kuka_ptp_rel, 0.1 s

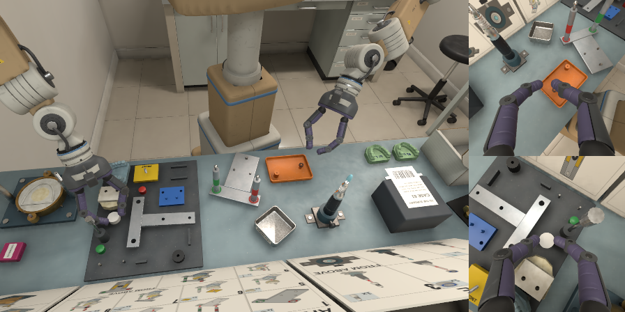R joints 31 76 -97 94 5 -12 170, 301 -482 44, 49 9 -87, 19 -98 0, 21, tips 0 -19 146, 0 18 147. L joints 37 30 -78 98 -25 -29 142, 360 31 103, 32 -59 -74, -88 -48 -1, 12, tips 0 15 146, 0 -14 147. Torso joints 709. Base. Camera 677 -377 630, -55 30 -78, 44 90 4

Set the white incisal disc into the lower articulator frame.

R: PTP_REL {A1 -0.86, A2 0.62, A3 -0.38, A4 1.47, A5 2.58, A6 -1.20, A7 -2.25}
R: GRIP(6.1)
L: GRIP(12.3)
